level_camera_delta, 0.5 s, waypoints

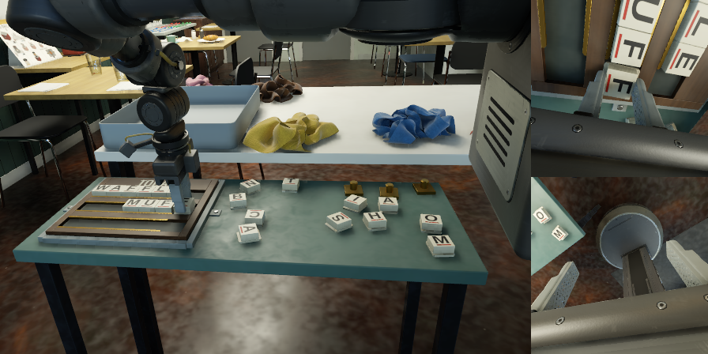R 493 106 510, 0 100 0, 87 0 -49, 110. L -190 396 752, 2 99 11, 13 -11 98, 33. Base. Camera 437, -2 42 91, 100 5 0

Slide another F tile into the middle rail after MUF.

R500500501 L485507505487500502468 B500500500
